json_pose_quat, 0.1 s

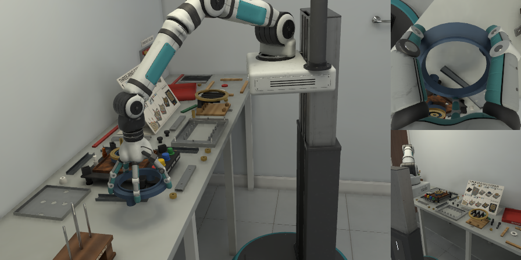R 512 472 113, 0 -1 -100, 98 -20 0, 158, tips 0 -92 145, 86 -27 145, 53 72 146, -53 72 146, -85 -27 146. Base. Camera 202 1596 735, 11 -92 -37, -99 -8 -8
{"arm": {"position": [0.512, 0.472, 0.113], "rotation": [0.002, 0.775, 0.632, -0.002], "gripper": 0.158, "thumb": [0.000, -0.092, 0.145], "index": [0.086, -0.027, 0.145], "middle": [0.053, 0.072, 0.146], "ring": [-0.053, 0.072, 0.146], "little": [-0.085, -0.027, 0.146]}, "base": [0.000, 0.000, 0.000]}

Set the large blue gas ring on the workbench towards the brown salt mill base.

{"arm": {"position": [0.493, 0.516, 0.099], "rotation": [0.000, 0.774, 0.633, 0.000], "gripper": 0.149, "thumb": [0.000, -0.047, 0.150], "index": [0.018, -0.012, 0.145], "middle": [0.018, 0.019, 0.147], "ring": [-0.016, 0.021, 0.147], "little": [-0.020, -0.009, 0.146]}}
